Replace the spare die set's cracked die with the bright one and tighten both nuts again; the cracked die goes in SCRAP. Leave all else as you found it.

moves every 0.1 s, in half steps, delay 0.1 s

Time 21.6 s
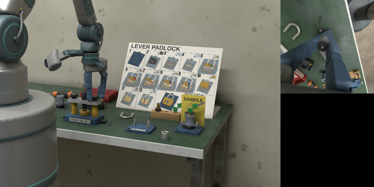C514 R455608646499600501422500437028e435461602

R514496488498374498500
R515496492500374498500
R517496494500374498500
R518496498500374498500
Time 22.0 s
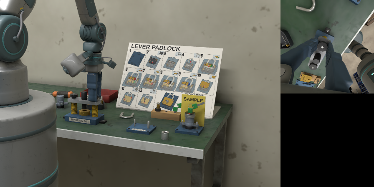C514 R458608644499600500511500401028e437461601

R518496500501382496510
R512496500501424496507
R506496497500478498500
R495498491500546498500
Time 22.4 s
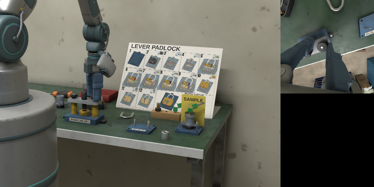C514 R460608645499600500552500415035e438462601

R487496492500596498500
R480496495500622500500
R480498499500626500500
R481500503500626500500
